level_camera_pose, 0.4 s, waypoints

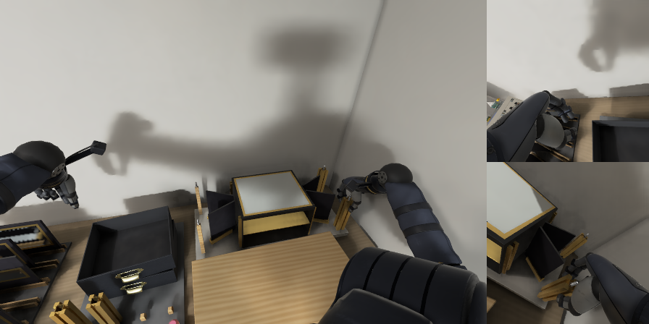R 355 548 536, 3 100 0, -20 0 98, 30, tips 16 23 124, 24 68 125, 6 67 126, -10 43 56, -22 42 51. L -455 419 419, -5 100 3, 75 6 -66, 17, tips 15 -31 125, 24 -63 126, 6 -63 126, -10 -40 66, -22 -39 59. Base. Head -43 35. Camera 688, 0 57 82, 100 0 0
R589637384503600500480500598030t500500500i500500500m500500500r500500500l500500500 L386605355495600503575506434017t500500500i500500500m500500500r500500500l500500500 B500500500 E500500

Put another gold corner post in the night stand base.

R589637384503600500480500598043t499495500i500507500m500508500r500498506l501497507 Lt500499500
